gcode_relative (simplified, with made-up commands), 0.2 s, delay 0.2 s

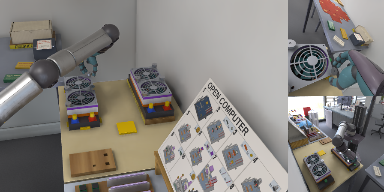R 595 325 99, 0 1 -100, -56 83 0, 36, tips 15 21 124, 23 73 125, 6 73 125, -10 40 66, -21 40 59. Base. Camera 246 -1001 848, 36 76 -54, 91 -41 2

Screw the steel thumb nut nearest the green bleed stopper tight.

G91 G1 X0.1 Y-1.0 Z0.0 A0.0 B0.0 C0.0 S36.2
